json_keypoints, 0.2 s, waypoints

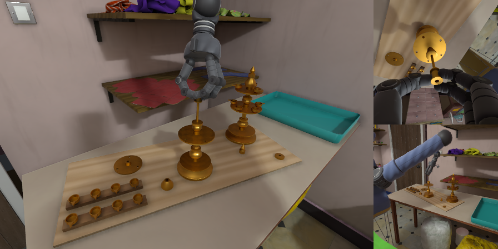R 686 -168 281, -31 30 -90, -91 -37 18, 5, tips 0 -17 159, 15 14 160, -15 7 160. Camera 282 136 478, 73 -48 -49, -55 -84 2
{"arm": {"points": [723.2, -204.0, 389.3, 697.7, -163.2, 278.6, 675.3, -172.4, 283.2], "thumb": [0.0, -16.5, 158.8], "index": [15.2, 14.0, 160.3], "middle": [-15.2, 7.3, 160.0]}}

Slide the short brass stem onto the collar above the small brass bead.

{"arm": {"points": [725.6, -206.6, 354.4, 696.1, -164.3, 245.6, 678.0, -171.8, 249.5], "thumb": [0.0, -5.6, 151.8], "index": [15.2, 0.4, 152.9], "middle": [-15.2, 6.6, 159.1]}}
